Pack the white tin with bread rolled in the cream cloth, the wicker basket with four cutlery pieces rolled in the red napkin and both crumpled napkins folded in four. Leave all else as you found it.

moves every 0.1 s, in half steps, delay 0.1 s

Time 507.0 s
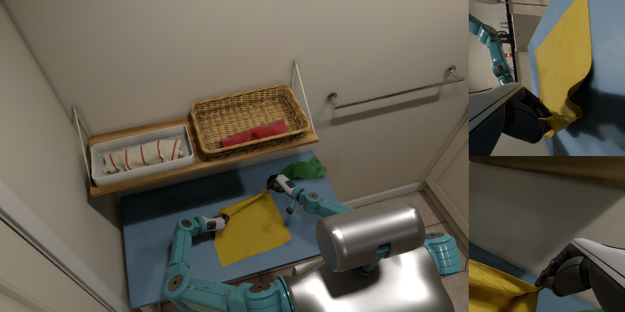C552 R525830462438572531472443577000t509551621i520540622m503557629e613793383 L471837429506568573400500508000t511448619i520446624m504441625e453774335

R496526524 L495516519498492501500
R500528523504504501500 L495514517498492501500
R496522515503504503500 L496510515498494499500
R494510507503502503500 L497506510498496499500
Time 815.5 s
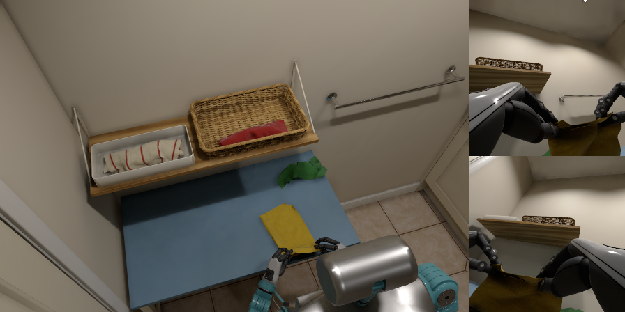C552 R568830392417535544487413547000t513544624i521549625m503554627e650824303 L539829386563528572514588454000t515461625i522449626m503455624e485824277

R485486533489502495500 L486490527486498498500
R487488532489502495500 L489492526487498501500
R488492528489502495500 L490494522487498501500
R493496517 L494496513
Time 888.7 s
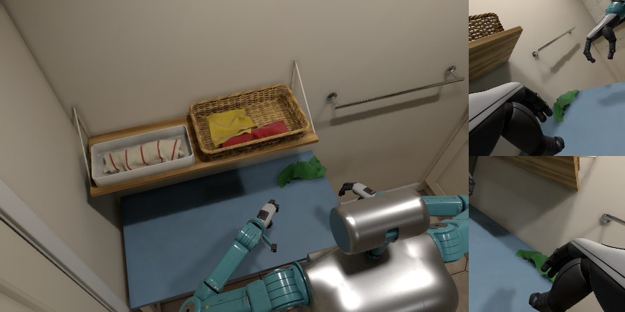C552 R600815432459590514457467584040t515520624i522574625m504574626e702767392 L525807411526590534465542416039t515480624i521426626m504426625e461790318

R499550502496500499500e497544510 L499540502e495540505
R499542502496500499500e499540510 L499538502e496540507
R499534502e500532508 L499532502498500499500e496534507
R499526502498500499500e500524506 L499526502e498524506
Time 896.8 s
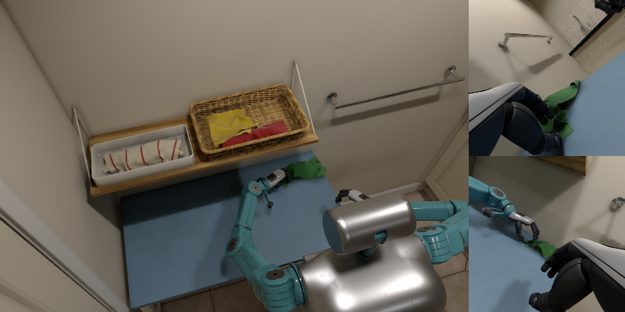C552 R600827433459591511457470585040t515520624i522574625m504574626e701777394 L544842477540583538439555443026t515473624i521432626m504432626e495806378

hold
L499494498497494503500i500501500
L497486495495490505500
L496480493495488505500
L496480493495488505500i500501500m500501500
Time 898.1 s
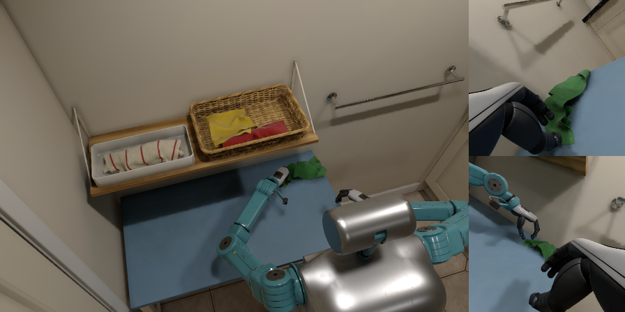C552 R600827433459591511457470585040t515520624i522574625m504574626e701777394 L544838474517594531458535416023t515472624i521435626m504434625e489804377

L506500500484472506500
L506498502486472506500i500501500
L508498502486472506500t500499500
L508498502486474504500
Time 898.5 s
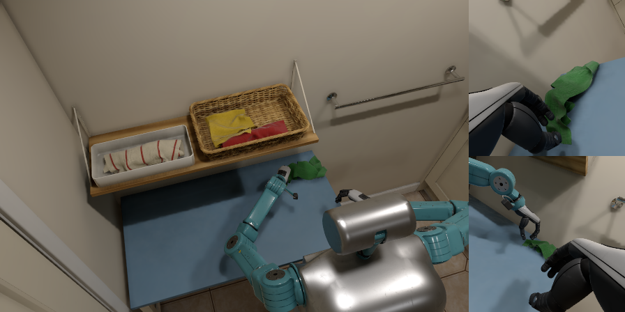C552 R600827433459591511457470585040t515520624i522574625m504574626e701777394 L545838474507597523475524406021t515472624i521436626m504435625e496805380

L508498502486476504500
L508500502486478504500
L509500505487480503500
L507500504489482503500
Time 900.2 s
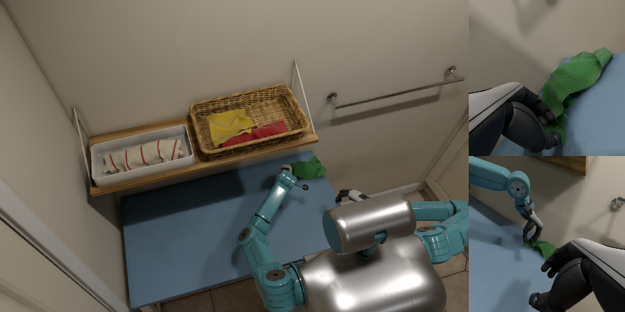C552 R600827433459591511457470585040t515520624i522574625m504574626e701777394 L546842475501600509492509401020t515471624i521436626m504435625e505803385

hold
hold
hold
hold
hold
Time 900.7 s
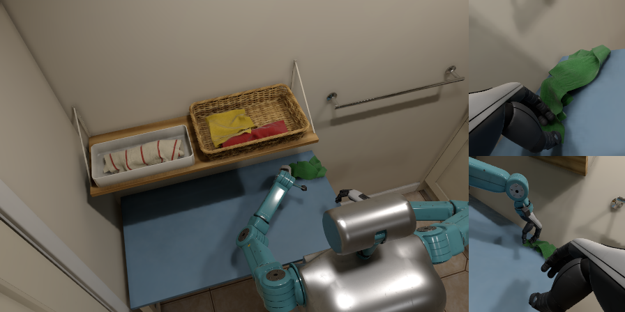C552 R600827433459591511457470585040t515520624i522574625m504574626e701777394 L546843475501600509490509401020t515471624i521436626m504435625e505803385

L500502500
L499506502
L499508502499500502500
L500508500
L502508501
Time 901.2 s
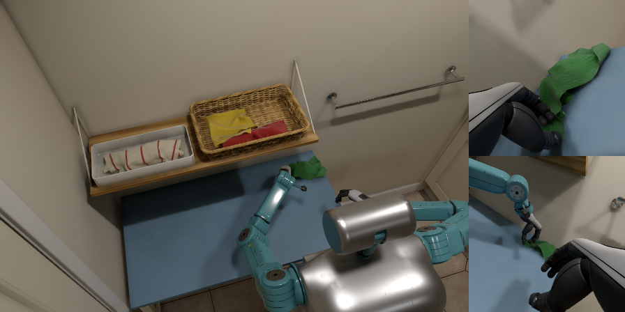C552 R600827433459591511457470585040t515520624i522574625m504574626e701777394 L545844476500600508490508401020t515471624i521436626m504435625e505803385

L500510500
L500508500
L500500500
hold
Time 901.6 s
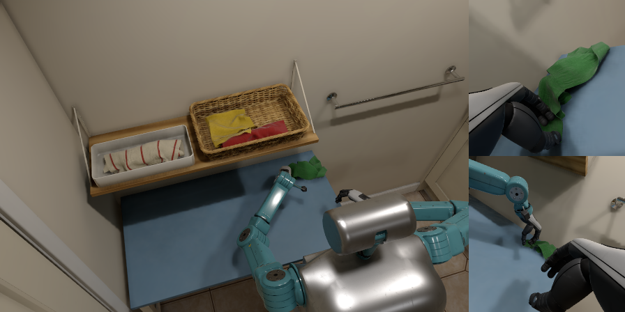C552 R600827433459591511457470585040t515520624i522574625m504574626e701777394 L546845476500600508490508401020t515470624i521436626m504435625e506803385

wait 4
L500502500
L500504500
L500506500
L500508500
hold
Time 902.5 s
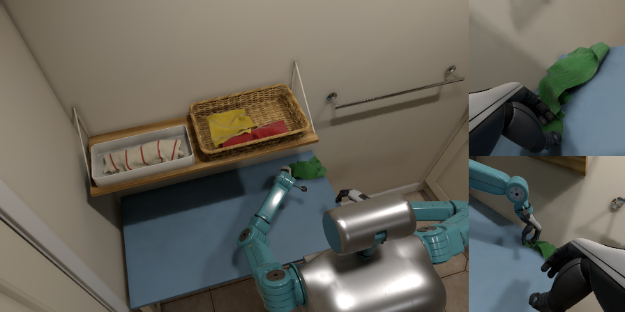C552 R600827433459591511457470585040t515520624i522574625m504574626e701777394 L546845476500600508490508401020t515471624i521436626m504435625e506803385

hold
hold
Lt501501501
hold
hold
Lt501501500
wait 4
Lt501499500i500503500m500503500
Lt501496499i500504499m500502499
L499508498t502481494i500512496m500506497
Lt504469488i499519492m500510496
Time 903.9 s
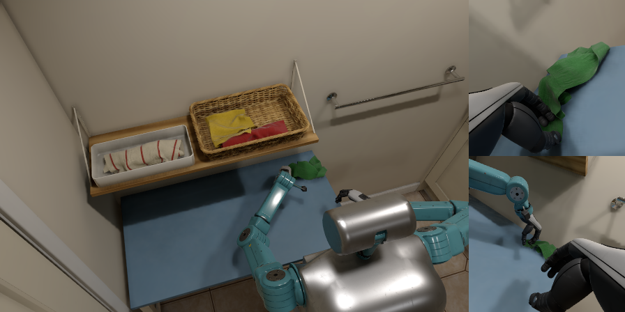C552 R600827433459591511457470585040t515520624i522574625m504574626e701777394 L546845476500600508490508401015t515468624i521439625m504437625e506803385

Lt504470486i499519492m500510496
L500502500t503480490m501507498
Lt503485492i499514494
L500500500t500513505i499495502m500494504
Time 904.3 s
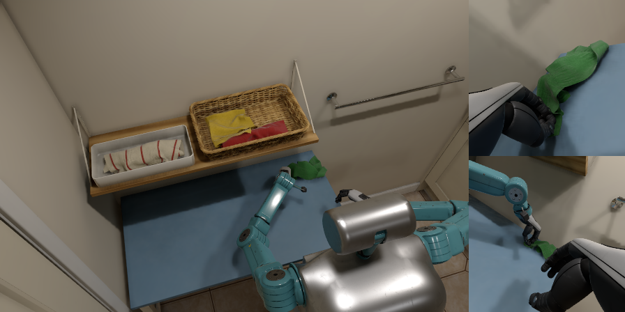C552 R600827433459591511457470585040t515520624i522574625m504574626e701777394 L545846475500600508490508401000t515452619i522446623m505446621e506804385

Lt501501502i499503500m500498502
Lt502488495i499510496m500503499
Lt503478490i499515494m500508497
Li499514493
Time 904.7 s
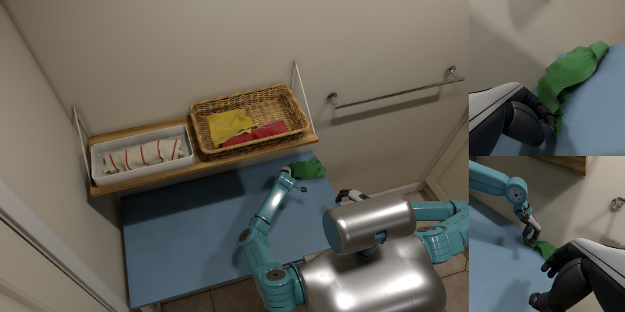C552 R600827433459591511457470585040t515520624i522574625m504574626e701777394 L546846475500600508490508401000t515454621i520446623m505446623e506804385

Lt501511504i501495502m499495503
L500504500i501494502
L500506500t501509503m500496502
L499508498t501508502i502496502
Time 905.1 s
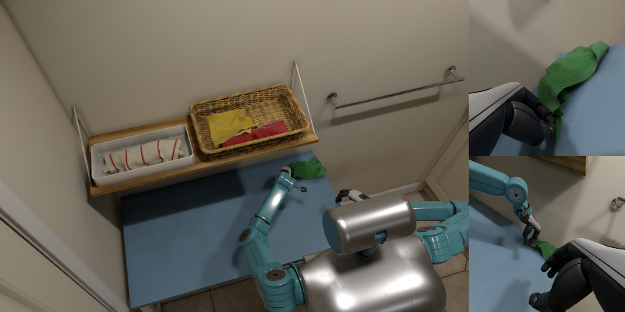C552 R600827433459591511457470585040t515520624i522574625m504574626e701777394 L545845476500600509490509401000t515458622i520443625m504444625e506804385

L499510496t501506502i501499501
Lt500507503
L501510496t500506502
Lt501500500i500503499m500502499
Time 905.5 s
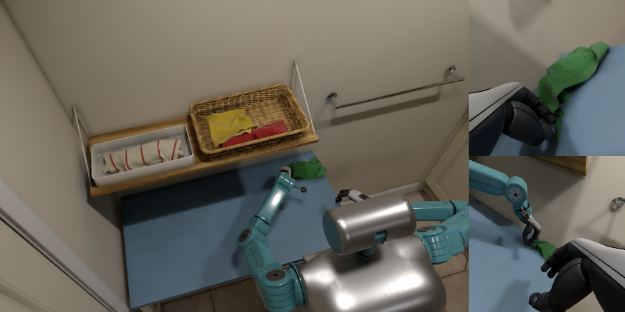C552 R600827433459591511457470585040t515520624i522574625m504574626e701777394 L545845475501600509490509401001t515458623i521443625m504443625e505804384

L499510496t501493497i499508497m500505498
Lt502482492i499515493m500508496
L499508496t504472485i498520490m501510495
Lt505473485i498520490m501509496
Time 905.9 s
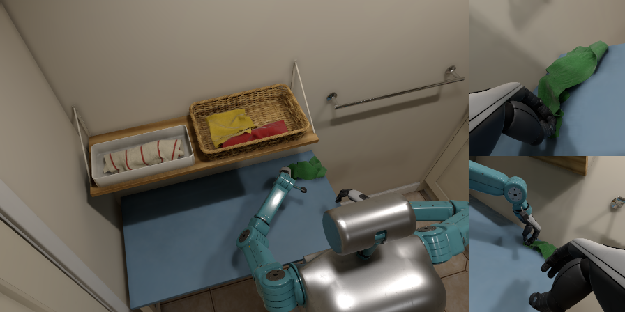C552 R600827433459591511457470585040t515520624i522574625m504574626e701777394 L545846475501600509490509401000t514453621i522448624m504448623e505804384

hold
L501508498i497520490
L500500500500500500500t501506504i499500502m499500502
Lt501505504i499501502m499501502
Lt501502503i500503500m499502501
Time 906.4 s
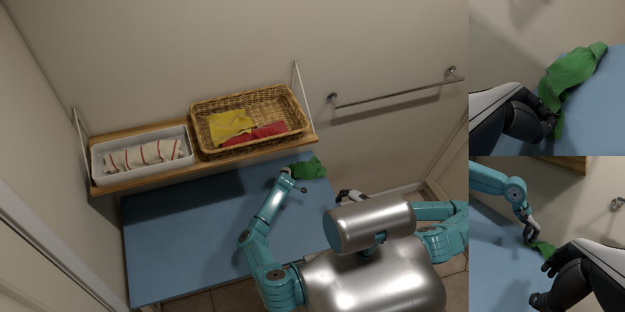C552 R600827433459591511457470585040t515520624i522574625m504574626e701777394 L545845475501600509490509401000t514455623i522447626m505448625e505804384

Lt501497501i500506498m500504500
Lt501495499i499506498m500502499
Lt503482492i498515494m501506496
L500506500t505470483i496525488m501511493
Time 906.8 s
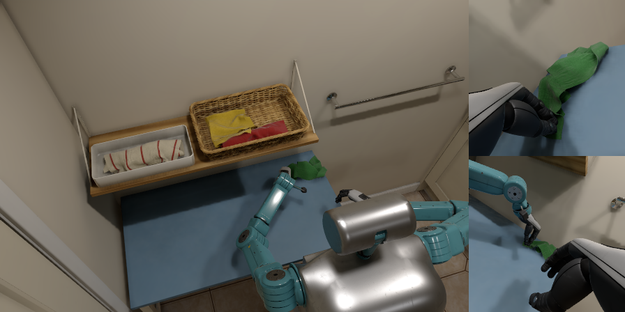C552 R600827433459591511457470585040t515520624i522574625m504574626e701777394 L545845475501600509490509401000t514455625i522448626m504450626e505804384

L500506500t506465478i496528485m501513492
L501506498t506468480i495526486
L499508496m500512493
hold
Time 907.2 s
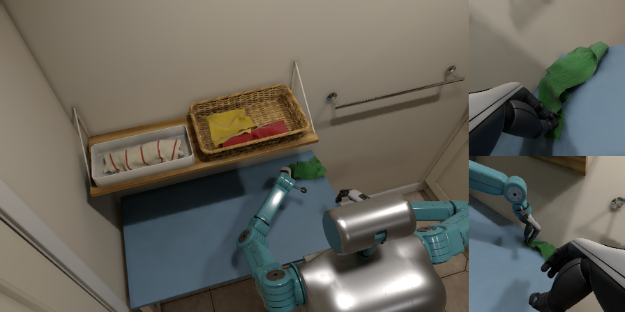C552 R600827433459591511457470585040t515520624i522574625m504574626e701777394 L545845475501600509490509401000t513450622i522452625m504450625e505804384

L499508498
Lt506470481
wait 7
L500498500
L500494500498502501500
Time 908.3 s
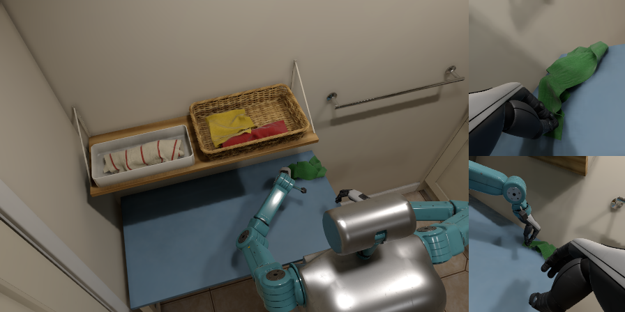C552 R600827433459591511457470585040t515520624i522574625m504574626e701777394 L545845475501600509490509401000t514451622i522452625m507450625e505804384

L502488501498504501500
L502484501496506499500
L502482501496506499500
L499484502498508499500t505472484i496522488m498511494
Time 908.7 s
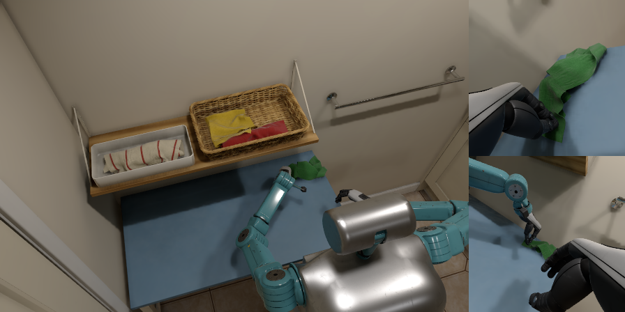C552 R600827433459591511457470585040t515520624i522574625m504574626e701777394 L545843475501600507487507401000t514451622i522452625m507450625e504803385

L501488502498510501500t502490495i498509496m498504498
L502490501498512501500t501493496i499506497m497503499
L504492501498514501500t500497497i500504498m497501499
L503492503498518501500t500504500i500499500m498497501
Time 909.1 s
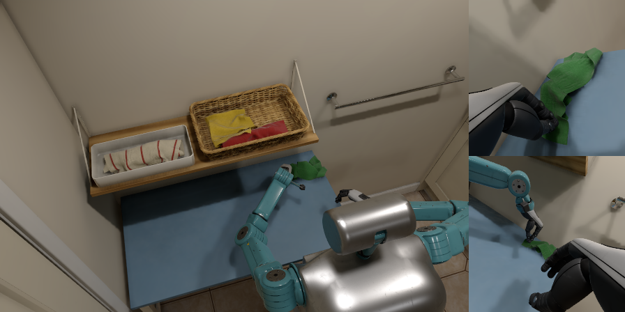C552 R600827433459591511457470585040t515520624i522574625m504574626e701777394 L546840475501600505480505402000t514452622i523450625m504450625e503801386

L505492504496522501500t500514501i501490502m499490502
L507492504496524499500t499511502i501493502m499493502
L507494504498526499500t500513501i500490501m500492500
L505496504498528501500t500505501i499497500m501497500
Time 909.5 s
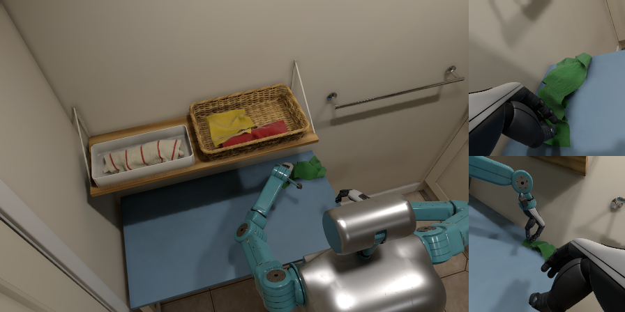C552 R600827433459591511457470585040t515520624i522574625m504574626e701777394 L547839475501600503464503407005t513462623i524443627m502442627e503797389

L505496504498528501500t501508500i499493499m501493499
L505496504498528501500t501503500i499498499m501498499
L505498504498526501500t501507500i499493499m500494499
L505498504498524499500t501503501i499497500m500497500
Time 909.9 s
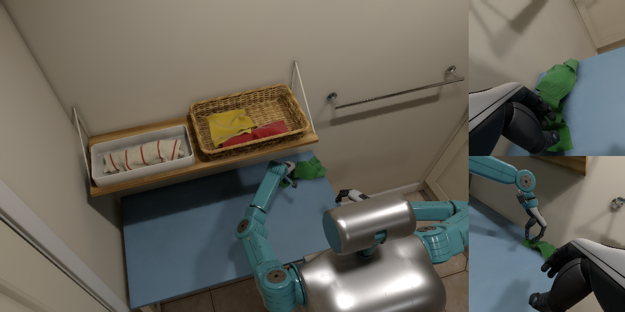C552 R600827433459591511457470585040t515520624i522574625m504574626e701777394 L548838476500600501446501416017t514470623i523437626m504437625e505794391

L505500504498524499500t501506501i499494500m500494500
L503500503498522501500t501503501
L504500501498514501500
hold
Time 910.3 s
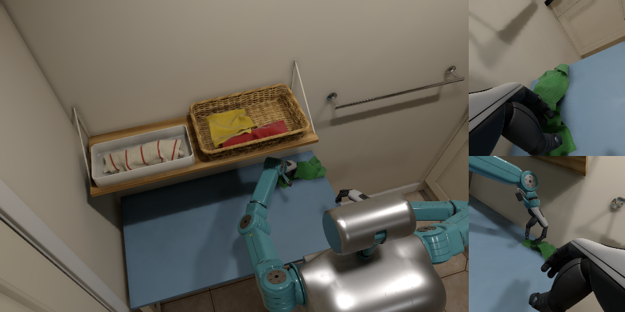C552 R600827433459591511457470585040t515520624i522574625m504574626e701777394 L549838477500600499433499426029t515475624i522431626m504431625e508790394

hold
hold
hold
L500504500t500501500
L500508500t500502500i500499500m501499500
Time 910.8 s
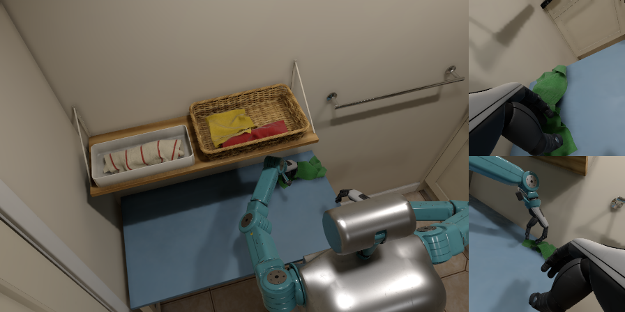C552 R600827433459591511457470585040t515520624i522574625m504574626e701777394 L549838477500600499432499426030t515476625i521430626m504430625e508790394

L502512501i500498500m501498500
L501514502502500499500
L501514502t500502500i500498500m500498500
L501512502
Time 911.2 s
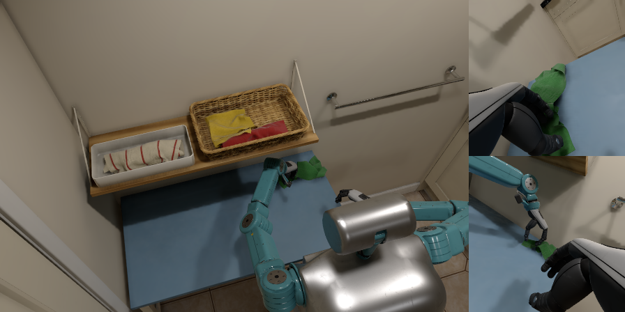C552 R600827433459591511457470585040t515520624i522574625m504574626e701777394 L549841477500600500432500426034t515477624i522428626m505428625e509791393

L503510503t500502500i500498500m500498500
L501508502
L500506500
hold
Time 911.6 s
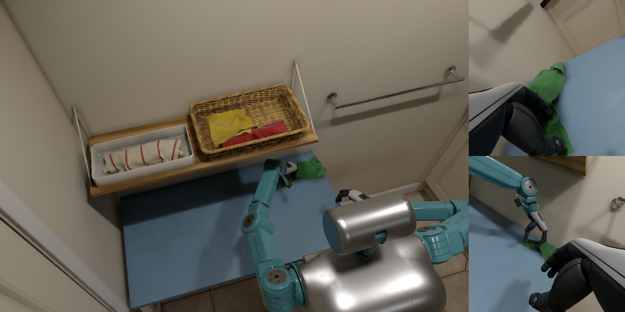C552 R600827433459591511457470585040t515520624i522574625m504574626e701777394 L550842477500600500432500426037t515479624i522426626m504427625e510792393

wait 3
L500502500
L500506500
L500508500
L499510502
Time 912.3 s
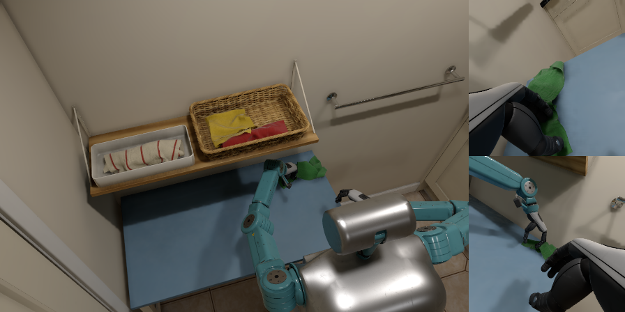C552 R600827433459591511457470585040t515520624i522574625m504574626e701777394 L550843477500600500432500426038t515479624i522426626m504426625e510792393

L499510502
L500510500
L500508500
Li499500499
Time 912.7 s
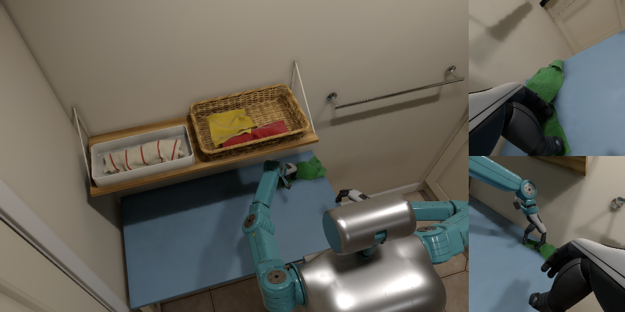C552 R600827433459591511457470585040t515520624i522574625m504574626e701777394 L550845478500600500432501426037t515479624i522427626m505427625e511792393

L500500500m499500500
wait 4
Lm500499501
L498502499
L498504499
L500508500m501499500
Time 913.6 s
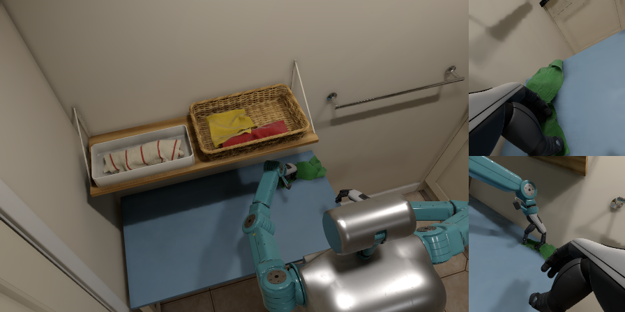C552 R600827433459591511457470585040t515520624i522574625m504574626e701777394 L550845478500600500432500426038t515479624i521427625m504427625e511792393

L500510500
Li501500501
L499508498
hold
hold
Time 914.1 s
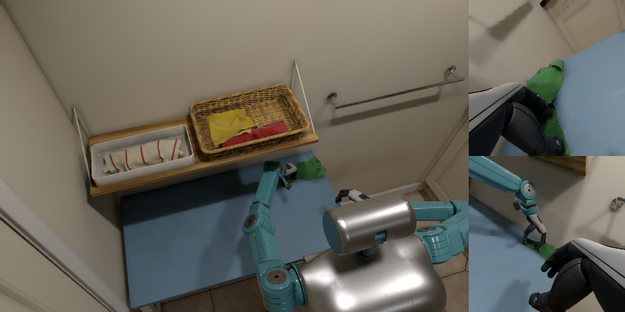C552 R600827433459591511457470585040t515520624i522574625m504574626e701777394 L550845478501600501432501426037t515479624i521427626m505427625e511792393

L499510498
Li500499500m499498501
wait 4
Lt500499500i500501500m500501501
Lt501487497i500508498m500504499
Lt502475493i499516496m500508498
L499510498t503469489i499520494m500510497
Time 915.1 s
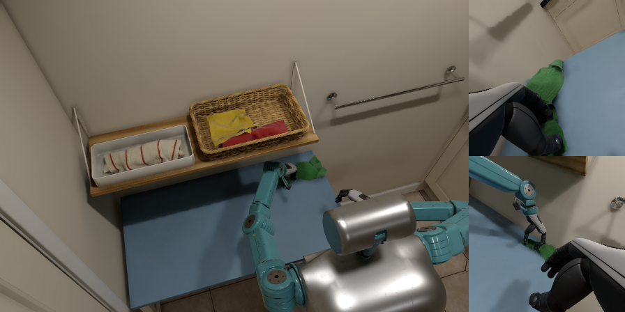C552 R600827433459591511457470585040t515520624i522574625m504574626e701777394 L550845478501600501432501426019t516467622i521435624m504432624e511792393

Lt503476491i499517495m500509498
L501506498499500502500t501489496i500509498
L501506498t501496499i500506499m500503500
L499508498t500500501i500503500m500501501
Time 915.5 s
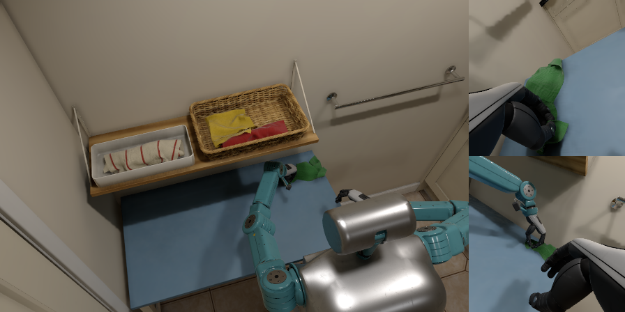C552 R600827433459591511457470585040t515520624i522574625m504574626e701777394 L550846478500600501432501426000t517456619i520442623m504439622e511792393

Lt499503502i500502500
L499510498t499505503i500500501m500499502
Lt500505502i501499501
Lt500507502i501495502m500497502
Lt500510502i501492502m500495502
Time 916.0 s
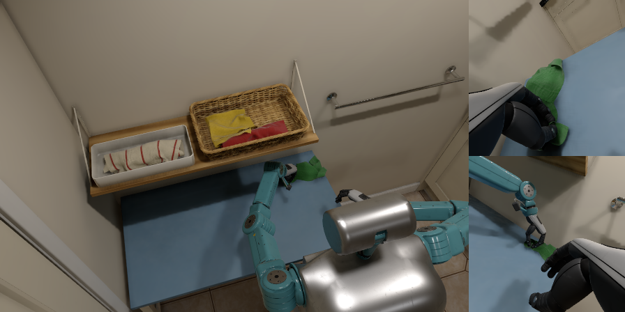C552 R600827433459591511457470585040t515520624i522574625m504574626e701777394 L550845478500600501432501426005t516461622i521443623m504440623e511792393

Lt499510502i500492502m500495502
Li500491502m500494502
L498510499t500506501i500491502
Lt500504501i500494502m500497502
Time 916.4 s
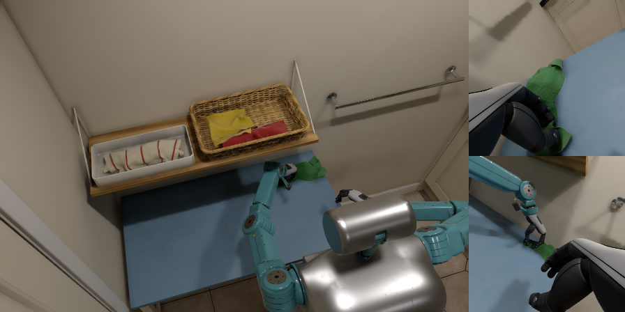C552 R600827432459591511457470585040t515520624i522574625m504574626e701777394 L550845478500600501432501426017t515469624i521438624m504437624e511792393

Lt500501501m500497502
L501510498t500494499i500501500m500500501
Lt501489498i500504499m500502500
Lt501484496i500508498m500504499
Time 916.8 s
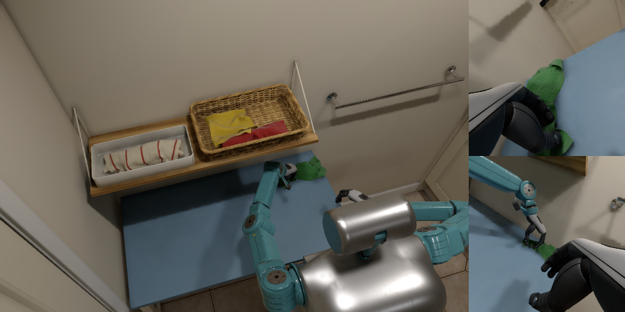C552 R600827433459591511457470585040t515520624i522574625m504574626e701777394 L550845478500600501432501426016t515468624i521438625m504436625e511792393

Lt501486496i500508498m500504499
Lt501486495i500509497m500505499
hold
Lt501494498i500505499
